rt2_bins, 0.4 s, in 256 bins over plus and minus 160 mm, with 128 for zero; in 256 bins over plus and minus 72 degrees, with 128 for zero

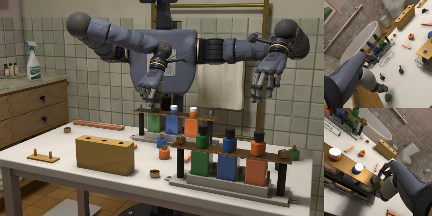R 410 17 973, 1 1 -100, 96 -27 1, 10, tips 16 29 107, 18 64 109, 6 45 63, -10 43 56, -22 42 51. L 541 372 1051, 0 0 -100, -86 51 0, 80, tips 15 1 124, 23 -94 125, 6 -95 125, -10 -40 66, -21 -39 60. Base. Camera 1655 211 1277, -96 -13 -24, -13 99 0

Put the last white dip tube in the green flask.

0 129 124 137 128 128 130 204 128 125 127 127 133 127 128 128 132 128 126 132 128 127 132 166 64 132 128 128 122 137 128 117 128 128 142 128 129 142 128 128 128 128 128 128 128 128 128 128
